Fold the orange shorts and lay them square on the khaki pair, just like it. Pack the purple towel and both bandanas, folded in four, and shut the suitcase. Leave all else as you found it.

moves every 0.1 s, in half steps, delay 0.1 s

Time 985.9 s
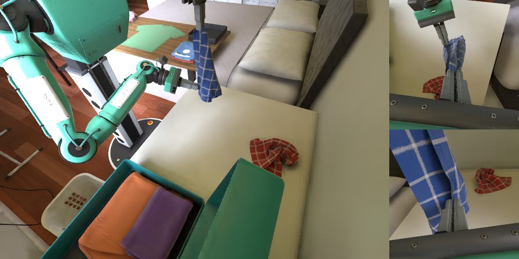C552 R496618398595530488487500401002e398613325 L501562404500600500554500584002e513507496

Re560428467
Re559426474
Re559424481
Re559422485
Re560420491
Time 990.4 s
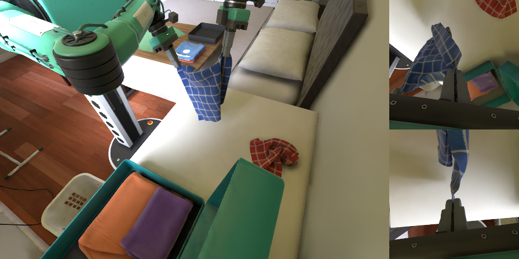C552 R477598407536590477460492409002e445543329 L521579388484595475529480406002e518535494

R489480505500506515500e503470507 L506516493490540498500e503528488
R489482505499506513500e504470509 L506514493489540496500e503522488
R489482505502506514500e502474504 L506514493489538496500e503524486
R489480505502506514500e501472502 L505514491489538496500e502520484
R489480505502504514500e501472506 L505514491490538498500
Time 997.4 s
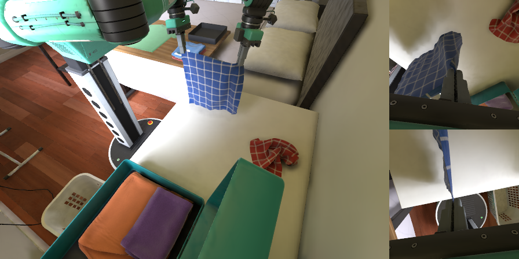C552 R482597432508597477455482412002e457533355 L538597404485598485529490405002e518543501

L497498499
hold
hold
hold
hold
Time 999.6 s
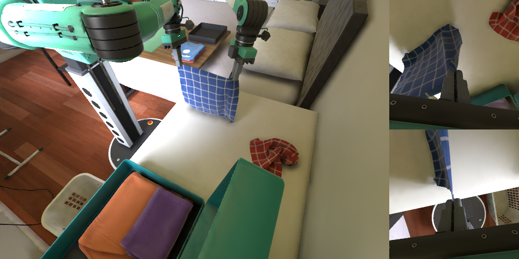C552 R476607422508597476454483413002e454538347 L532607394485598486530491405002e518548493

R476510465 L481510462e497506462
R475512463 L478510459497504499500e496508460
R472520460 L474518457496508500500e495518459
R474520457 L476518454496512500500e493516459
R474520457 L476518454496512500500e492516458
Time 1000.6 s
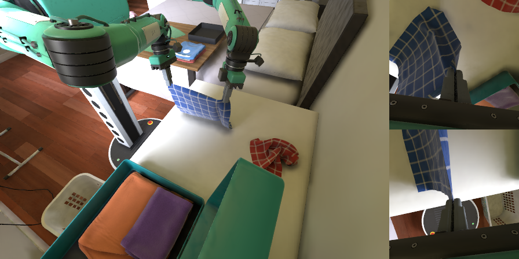C552 R465617401508597476454483413002e444539327 L522617373482597484516486402002e516553474

R473540457 L474540457494518501500
R474544457 L476544456494520501500
R475544458 L477544458494520501500
R473546459 L475542458496522500500
R473546459 L476542460496520500500
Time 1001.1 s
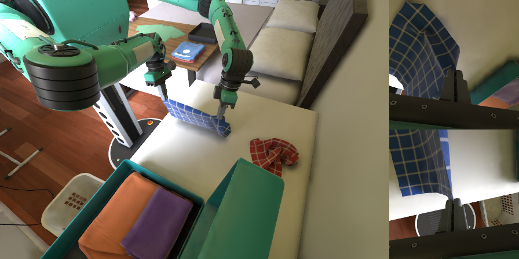C552 R459628390508597476454482413002e437544318 L516628361478596483499482402002e511561463

R477540462 L478540464496512500500
R480538469 L482538469e476520460
R484536472 L484536472e477516462
R484536472500500500500 L484536472
R482536473 L484536472
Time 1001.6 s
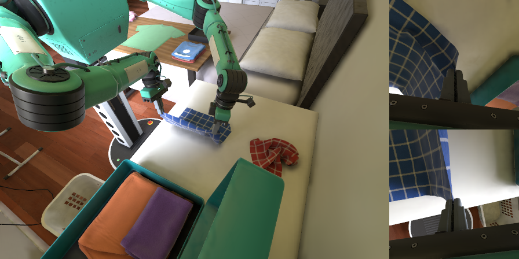C552 R455638381508597476454482413002e430550311 L511637353476596483491480402002e506567452

R484532472 L484532472
R488520483 L489520485
L495506498
R499498503500500500500
hold
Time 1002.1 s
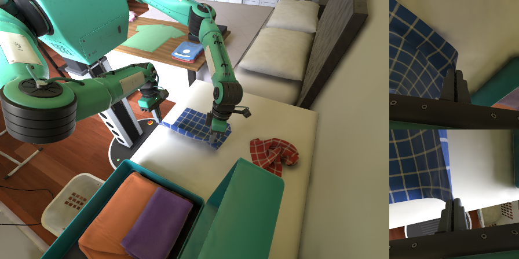C552 R452645376508597477454483413002e425553307 L508644347477596483492480402002e501571446

R499498503
hold
R500498504 L500496500
L501496502
hold
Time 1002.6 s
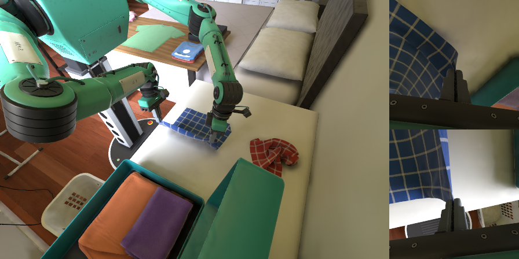C552 R452644376508597477454483413002e425553307 L508644347477596483492480402002e501571446

hold
hold
R516504526 L513504525
R532510549 L529510546
R542512562 L537514560500500500500
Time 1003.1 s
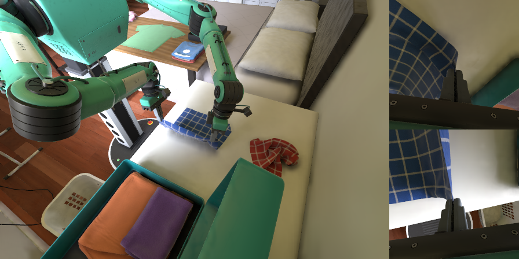C552 R454645379508597477454483413002e427554309 L510645350477596483492481402002e502571447

R542514560499500503500 L536514558500502500500e518504540
R534520553490500507500 L526520550497510499500e514506531
R524526544481500511500 L519524540495518498500
R520530541474500511500 L516530537495522498500
R520530541474500511500 L518530536495522498500
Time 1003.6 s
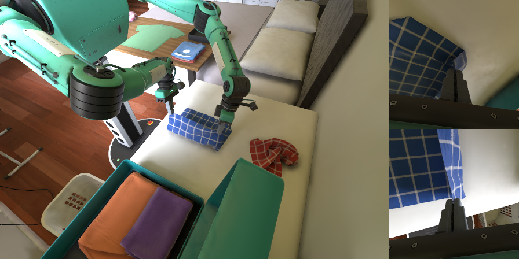C552 R463651393502595468456472415002e441560326 L518651363476596483483478404002e506573458

R520528541475500513500 L516530537493520499500
R521528543477500512500 L516530537493520499500
R523530547485500506500 L518530540
R524534551 L521532543499504498500
R525534552 L521534543
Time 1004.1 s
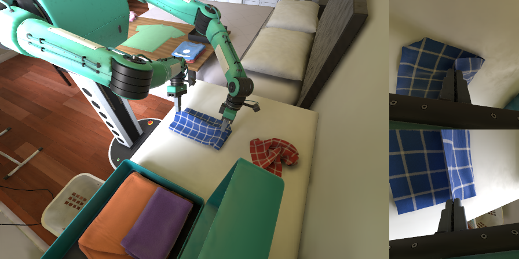C552 R469659404494587451459453422002e452568350 L523659373475595482469474409002e507578466

R525532552 L521532543
R521524543 L516524537e501508517
R516516532 L513516529e503502512
R511512526 L510510522
R510510522 L509510520
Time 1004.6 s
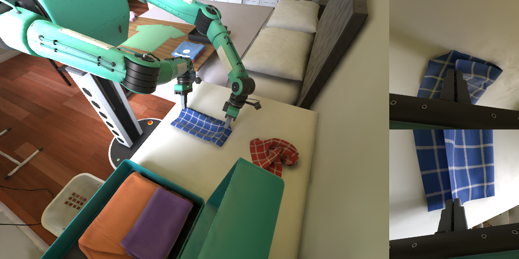C552 R475666416494587451459453422002e454575363 L528666383475595482469475409002e508581472

R506506515 L506504513
hold
R497498499
hold
hold
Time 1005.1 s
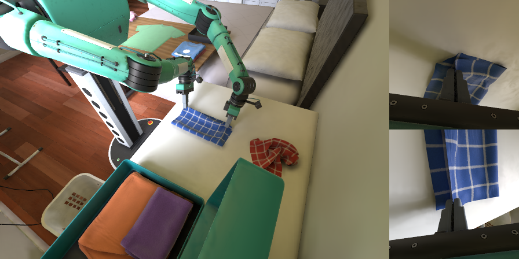C552 R477668418494587451459453422002e454576367 L530668385475595482469475409002e508581474

hold
R497498499
L497498499
R497498497
hold
R497498499498500501500
hold
R498500501498500501500 L498498501495504502500
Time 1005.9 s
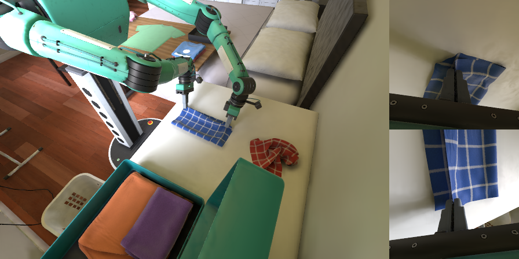C552 R476667418494587451459453422002e454576367 L530668385475595482469475409002e508581474

R501502502495500502500 L500500500485506505500
R504502505491500504500 L501502502479508507500
R505502507491500504500 L502504504477510508500
R502502505493500503507 L504502505481508506506
R502500505 L502500505
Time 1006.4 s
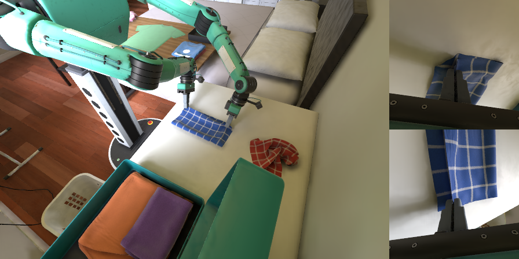C552 R477668419492585447460449424002e454577371 L530668385470592474465464413002e507585478

R503496507500500500511 L501494506498500501508
R503496507 L501494508500500500500
R501496508500500500508 L502494510500500500508
R502496510 L502496510
R506496513 L504496514
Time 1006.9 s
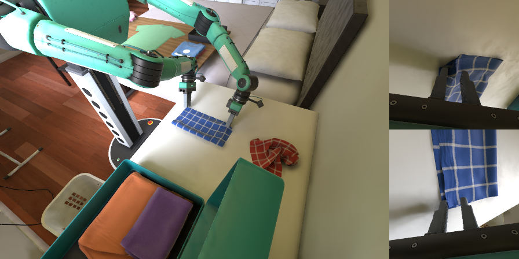C552 R479668421491583445461446425022e454578375 L531668387467589468464457417022e507586481

R508496518 L508496518
R510498522 L510498524
R510498524 L512498527
R507498521e493516518 L510498522
Re488528503 L502496510
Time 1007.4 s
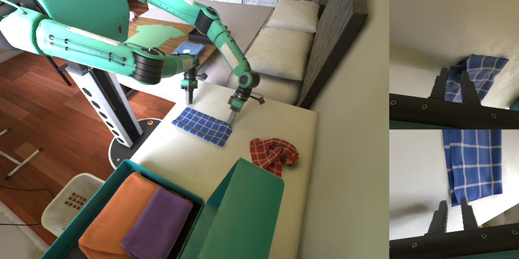C552 R481668426491583445461446425022e454579380 L534668392467589468464458417022e508586485

R498498501e483536492
R501498502e485532496 L499498503
R506498513e488524512 L506498513
R507484516499498498506e495508513 L510484522500500500506
R501456506 L507456521
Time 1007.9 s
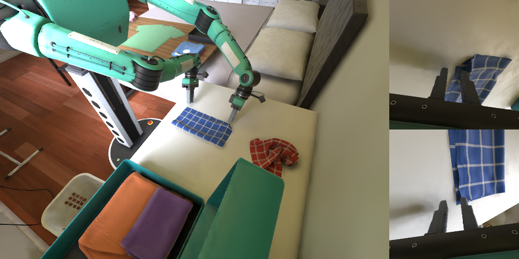C552 R483668428490583445461447425022e451586381 L535668395467589469464458417022e508586487

R496434495500500500507 L504432514499500498505e518466527
R493426488 L503424507e519460524
R493438490 L502438505
R495466493 L500466504
R495490498500500500500
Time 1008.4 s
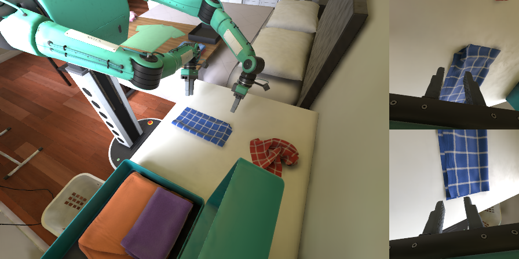C552 R483653428491583445461447425033e453580376 L537654398468589468464457417033e512578494

hold
L497496499
hold
hold
hold
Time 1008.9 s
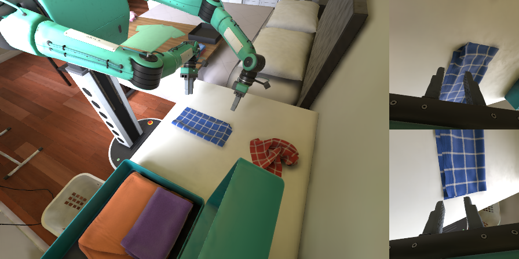C552 R482652427491583445461447425033e453580375 L537652399468589468464457417033e512577495

L497496499
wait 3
R489496485507512495500 L492496506506492499500
R482492469513522490500 L488492512513484499500
R478490459517528488500e490490422 L487490515516478497500
R476490460519528488500e493478424 L486490513517478499500
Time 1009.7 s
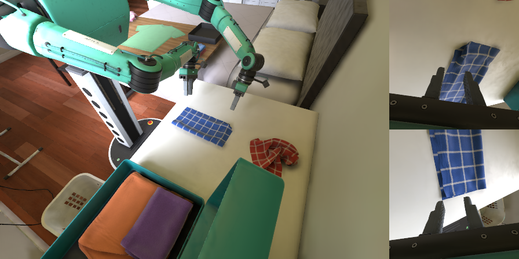C552 R481652425490586450454451426033e452581369 L537652400470590470469461413033e513576496

R477490462519528488500e486484423 L488490516517478499500
R477490462518528490500 L488490516514480498500
R477490462518528490500 L486488517514480498500
R478490464517528488500 L485488515515480500500
R477490462517528488500 L488488516517480499500
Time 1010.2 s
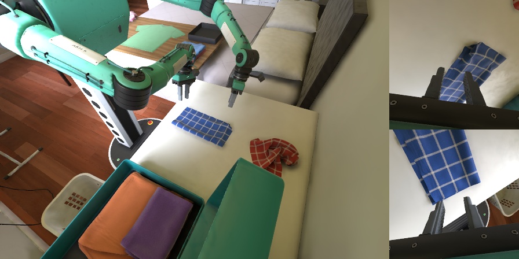C552 R475650415488594467431469434033e447578349 L534649404476594478486474404033e514572500

R478490464517528488503 L488490516516480497503
R479490461517528488500 L486490517516478497500
R480488463517528488500 L485490515514478498500e505482498
R480490463518526490500 L487488515514480498500
R480490463518526490500 L485488515515480500500
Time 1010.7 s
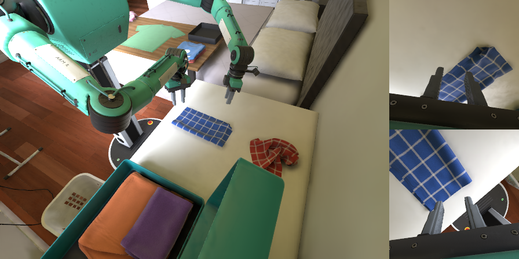C552 R470647405493599485414486451036e436581330 L531647408481597487505488401036e515568501

R479490461517528488500 L486488517517480499500
R480490465517528488500 L483490516514480498500
R488496477514528492500 L471496513510476498500
R495504489510530498500 L457502512504474500500
R498508495506530499500 L451504513502474499500
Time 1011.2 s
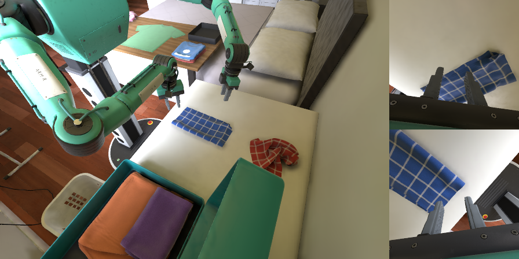C552 R466645396500600501404500473036e421583315 L526645412484599496524500403036e516565502

R498510496504530500500 L451506513500474500500
R498510496506530499500 L448506510500472500500
R498510495506532499500 L449504509502472499500e498500516
R497508493506532499500 L449504509501474497500
R498508495506530499500 L449504509501474497500
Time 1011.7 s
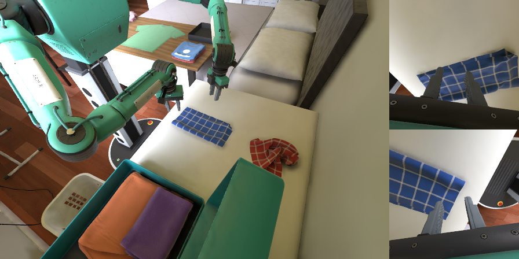C552 R466648395501600506400501501036e416588313 L513647415485599493548501412036e515566508

R498508496505530498500e482510495 L450504511500472500500
R498510496505530498500 L450504511500472500500
R498510495506530499500 L450506511500474500500
R498510495506530499500 L450506511502474499500
R499508494506530499500 L450504511502472499500
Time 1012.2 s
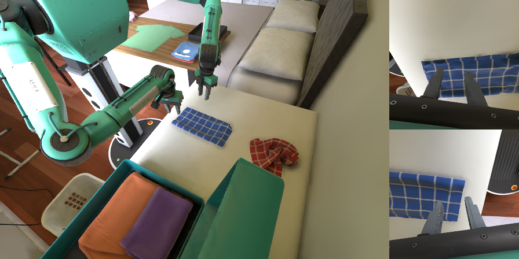C552 R466651393504599511404501529036e410591312 L501649417489599490568500426036e514568512

R498510496506530499500 L449508509502474499500
R503520501504526498500 L452524501500478500500
R506532508504520498500 L455542491500482500500
R510540513504516498500 L455552487500486500500
R509538511501514497500 L457548486500488500500e492534473
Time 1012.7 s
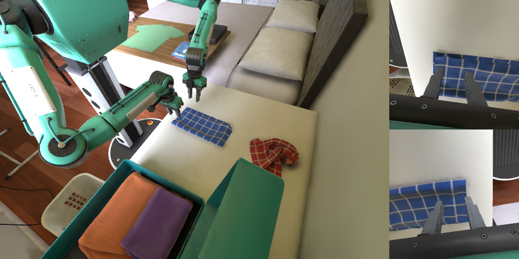C552 R467656393508599514414500551036e406596313 L489654418491599489582501443036e512574511

R503522507499510498500 L472530490500492500500
R499506503
L498498501
hold
hold
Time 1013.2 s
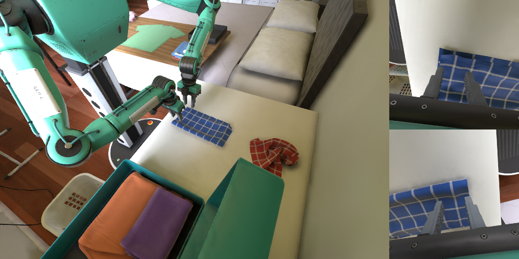C552 R468661395510599514418500557036e405600315 L483661416492599488585501448036e511579508

hold
L498500501
L501500502
hold
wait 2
R497524493502500499500 L497522499499500498500
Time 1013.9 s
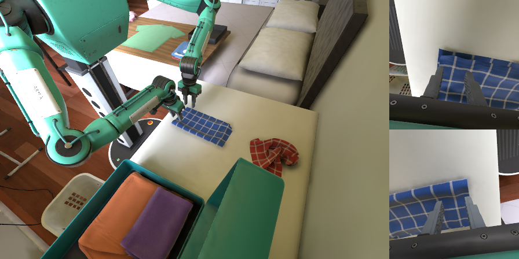C552 R468661395510599514418500557036e405600315 L483661416492599488585501447036e510579508

R495546485 L499544498
R495546485502498499500 L498544501
R498530495 L500528500
R498524501500500500500 L497522499
R497520503 L498522501
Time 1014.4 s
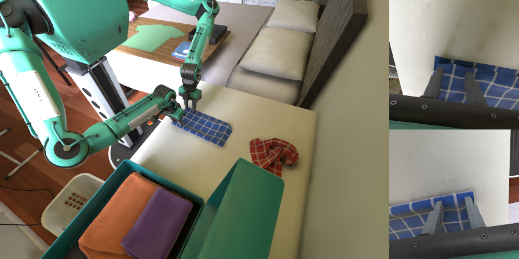C552 R468670392510598515417500556036e402602315 L484670416493599488585500447036e509583507

R498512501 L498514501
hold
hold
R499500498500500500493 L498504501500498500493
hold
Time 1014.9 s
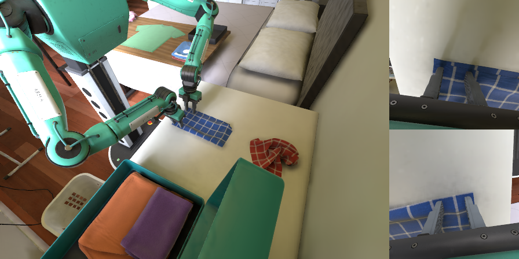C552 R468672393510598515418500557036e402603316 L483672416493599488585500447036e508584506

hold
R498500501
R498500501500500500496 L499504503500500500496
hold
hold
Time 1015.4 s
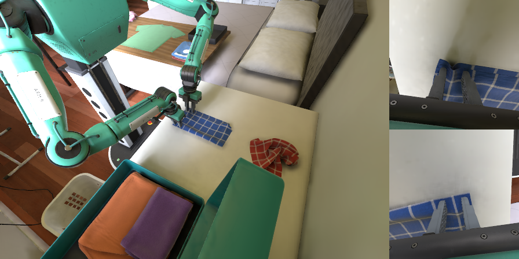C552 R468672392510598515418499557026e402603316 L483672416493599488585500448026e508585507

R500500500499500498495 L498504501500500500495
hold
hold
R497500499500500500496 L499504503500500500495
hold
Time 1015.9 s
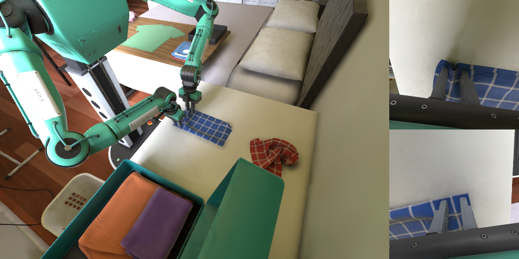C552 R468672392510598515417500556017e402603316 L483672416493599488585500448017e508585507

hold
R498500501498500501495 L498504501500500500494
hold
R500500500500500500500
hold
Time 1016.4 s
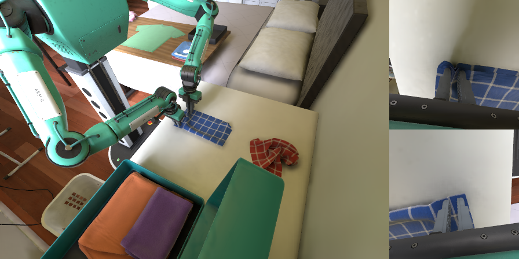C552 R467672392510598515417500556012e402603316 L483672416493599488585500448012e508585507

R498500501500500500497 L499504503500500500496
hold
hold
hold
R500500500500500500497 L499504503502500499496
hold
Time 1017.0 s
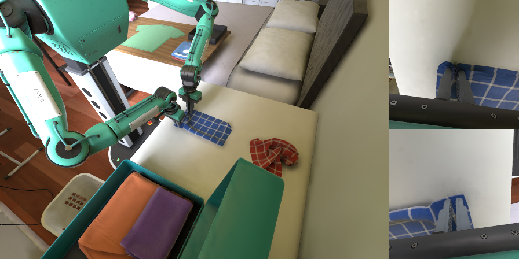C552 R467672392509598515417499557008e402603316 L483672416493599488585500448010e508585507

R500500500499500498507 L498504501500500500500
hold
hold
hold
R497500499500500500495
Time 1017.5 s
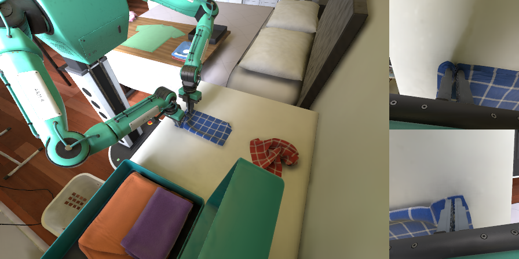C552 R468672392510598515417500556004e402603316 L483672416493599488585500448008e508585507

hold
hold
hold
R500492500 L501496502
R502480499e508486494 L503482501
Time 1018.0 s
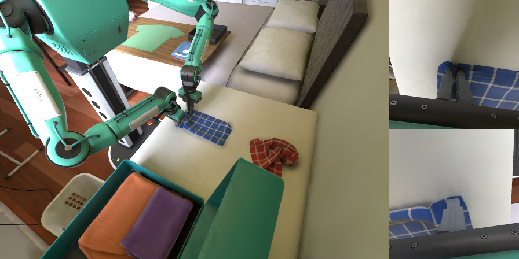C552 R468672392510598515417500556000e402603316 L483672416493599488585500448008e508585507

R502466499 L502468499
R502462499 L501462497500500500495
R500462500 L500462500
R502462499 L502462499
R502470499 L502470499
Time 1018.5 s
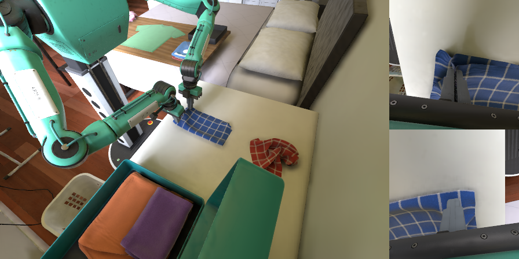C552 R468664392510598515418500557000e403600314 L484664416493599488585500448002e510581508

L500484500
hold
hold
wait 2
R503496497500500500510 L498514501
R508494492500500500511 L500528500
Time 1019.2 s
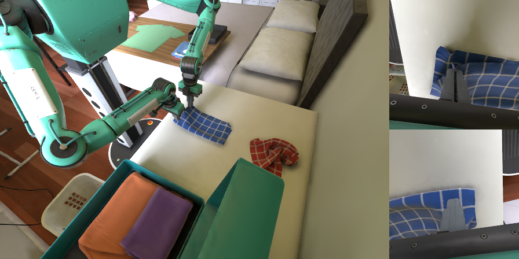C552 R469661392510598515417500556000e404598313 L484661416493599488585500448002e510579508

R511492491 L500534500e496512491
R511492491500500500511 L499530503500500500510e497508493
R516490491 L495520504499500498508
R518490490500500500511 L489508505499500498509
R519490488 L487500506
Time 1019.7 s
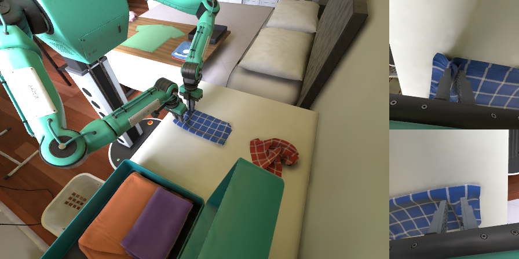C552 R471660390510598515418500557022e405597313 L485668416493599488585500448012e509582507

R519492488500500500511 L488500507500500500513
R519492488 L488500507
R519490488500500500508 L487498506500500500506
R522488486 L489482505
R525488482500500500509 L491466504500500500507
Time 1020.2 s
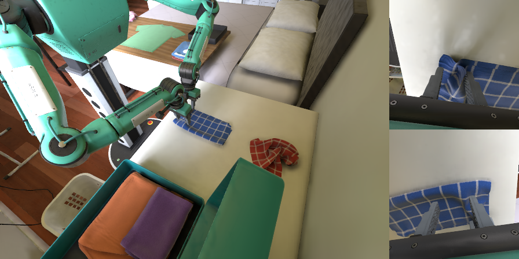C552 R477658386509598515418499557052e407595313 L482669417493599488585499448037e509583508

R529488481 L495456504
R527488482499500498503 L500458500500500500509
R522490486 L529466481
R519494488500500500504 L557476462500500500509
R517498488 L573482453
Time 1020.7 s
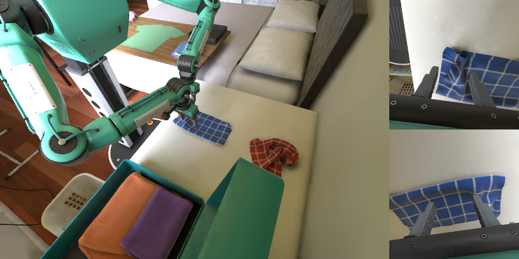C552 R484655382510598515418500557064e410593312 L483660417493599488585499448053e510579509

R517500488500500500504 L577484451500500500509e513480459
R516498491 L575484452
R514498492 L570482456
R507498495 L543488473
L516494491
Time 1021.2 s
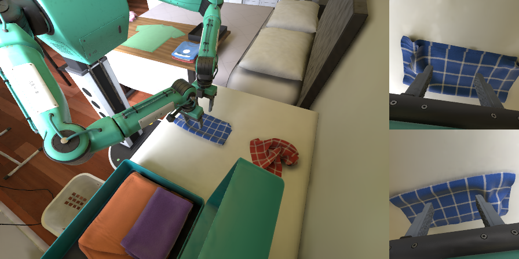C552 R489655379510598515418499557072e412592313 L501656405493599488585500448071e513574500

hold
R498498501
hold
hold
L498500501
L496500502
